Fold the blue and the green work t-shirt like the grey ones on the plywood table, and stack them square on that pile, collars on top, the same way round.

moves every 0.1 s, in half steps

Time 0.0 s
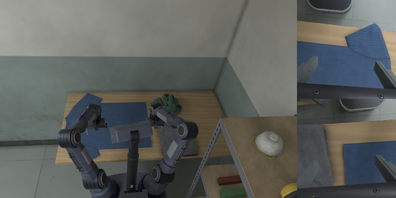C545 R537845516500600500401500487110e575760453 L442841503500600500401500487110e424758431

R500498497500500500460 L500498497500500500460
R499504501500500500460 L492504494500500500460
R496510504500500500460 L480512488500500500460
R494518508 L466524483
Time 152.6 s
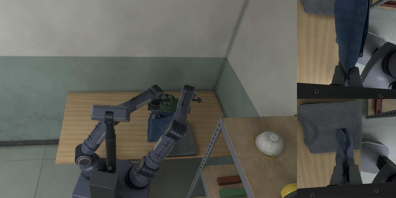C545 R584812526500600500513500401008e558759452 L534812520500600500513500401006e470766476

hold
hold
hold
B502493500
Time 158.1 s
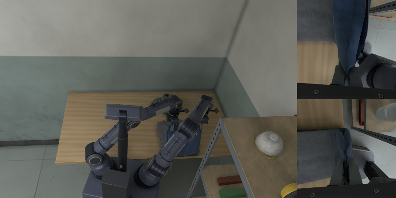C545 R617832519501599483512483402008e577762460 L567832512502599483512483402006e498776482

R492526544493498498500 L492526544492500497500
R491526542496498499500 L492528544493500498500
R491528539496500499500 L492530541
R492530541496500499500 L491530542497500500500
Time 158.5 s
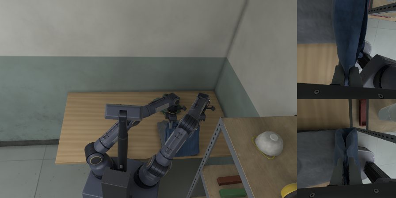C545 R615838528502598479513479403008e578766470 L566838522502598479512479403006e499781490

R491530542496500499500 L491532542496498499500
R491530542496500499500 L491532542496498499500
R492530541 L491532539497500500500
R492532541497498500500 L491532539497500500500
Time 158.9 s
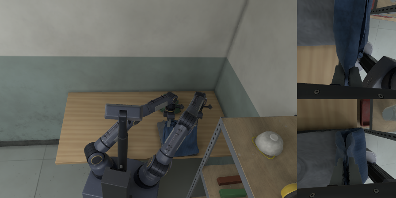C545 R614845538503597476512476404008e579771481 L565846531503597476512476404006e500786497

R494530537 L492528535
R492526532 L494526534
R494520525 L494522525
R495514518500500500500 L493516518
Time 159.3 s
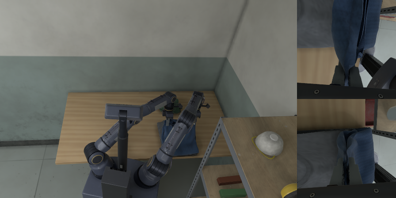C545 R613851545503597476513476404008e580776488 L564851538503597475512475404006e501792502

R496508507 L494506508
hold
L499498499
R499496499
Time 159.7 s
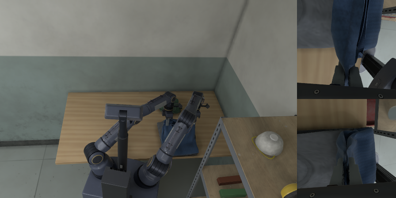C545 R613852545503597476513476404008e580777489 L564852539503597476513476404006e501793503

hold
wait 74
R496498499 L494498497
R492498497 L492498497 B501498500
R486496497 L487498496 B502495500
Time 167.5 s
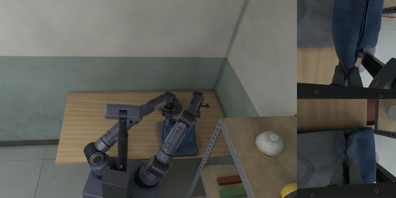C545 R613852545503597476513476404008e580777489 L563852539503597476513475404006e501792503

R485496496 L485498496 B502493500
R480498494 L479498495 B503491500
R475498494 L472498494 B504489500
R472498494 L472498494 B504488500
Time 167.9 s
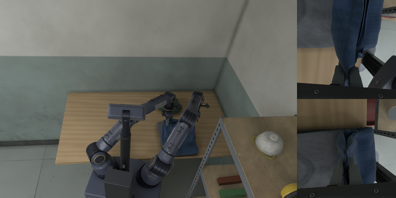C545 R613852545503597476513476404008e583775489 L563852539503597476513475404006e502787502

R469498494497500500500 L472498494 B504487500
R466496494 L468498492 B505486500
R466498494 L466498494 B506485500
R468498492 L466498494 B506485499
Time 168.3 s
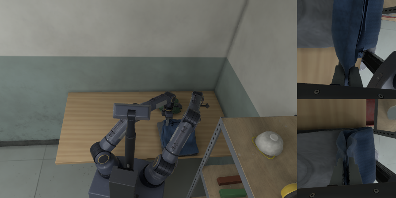C545 R613852545503597475513475404008e587773488 L563852539503597476513475404006e504782501

R469498494 L468498492 B505486500
R470496493 L469498491 B504487500
R470498493 L472498494 B504488500
R475498494 L475498494 B504489500
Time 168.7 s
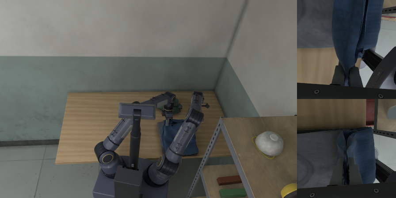C545 R613852545503597475512475404008e591771487 L563852539503597476512475404006e506777501

R480498497 L480498497 B503491500
R483496497 L483498497 B502493500
R487496496 L487498496 B501495500
hold
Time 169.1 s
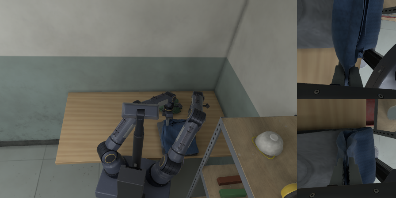C545 R613852545503597475512475404008e594770487 L564852539503597476512475404006e507775500

hold
hold
hold
hold
hold
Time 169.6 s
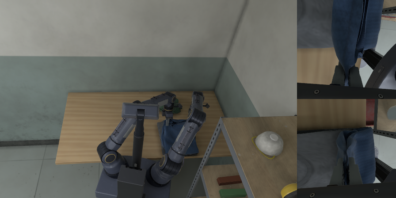C545 R613852545503597475513475404008e594770487 L564852539503597476512475404006e507775500

hold
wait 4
R497504506 L497504506
R497510514 L497510514
R495516524497500500500 L495518524497500500500
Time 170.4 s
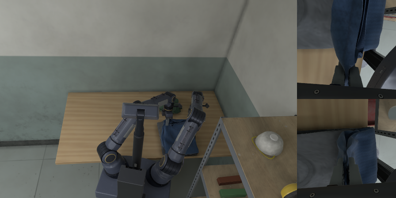C545 R613853547503597475512474404008e594771489 L564854541503597475513475404006e508776501

R497522528 L495522530
R495528532496500499500 L495528532496500499500
R497530534 L497530534
R495532535 L495532535496500499500
